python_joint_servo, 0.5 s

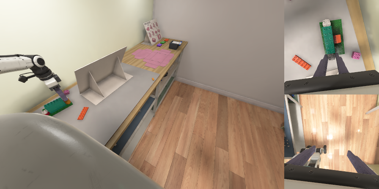R joints 115 79 -87 120 -71 111 -126, 330 -362 307, 0 0 -100, -17 -99 0, 128. L joints 46 97 -72 68 105 -67 -45, 272 715 70, 1 1 -100, 23 97 1, 31. Torso joints 393. Base. Head 30 46. Camera 140 39 564, 60 35 -72, 50 -87 0
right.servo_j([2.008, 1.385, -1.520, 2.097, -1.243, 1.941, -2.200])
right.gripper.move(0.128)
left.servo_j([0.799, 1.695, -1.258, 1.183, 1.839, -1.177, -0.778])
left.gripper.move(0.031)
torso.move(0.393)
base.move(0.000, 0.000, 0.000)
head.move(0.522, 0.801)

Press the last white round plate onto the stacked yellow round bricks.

right.servo_j([2.010, 1.372, -1.519, 2.095, -1.240, 1.942, -2.189])
left.servo_j([0.784, 1.656, -1.280, 1.138, 1.853, -1.151, -0.797])
left.gripper.move(0.001)
head.move(0.520, 0.801)
